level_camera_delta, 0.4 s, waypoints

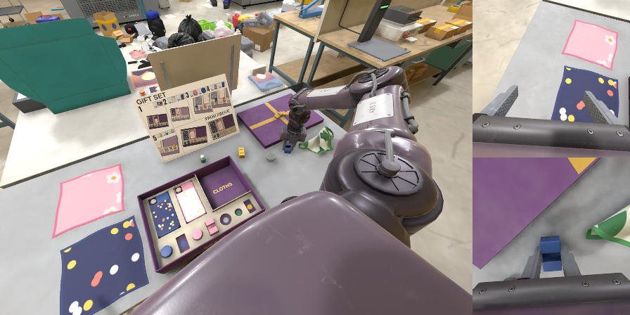R 258 683 572, 0 100 0, 99 0 -12, 30. L -539 461 -71, -42 77 48, 75 0 66, 110. Base. Head -41 53. Camera 699, 0 80 60, 100 0 0

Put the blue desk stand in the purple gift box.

R500452500500498500497 L499500500
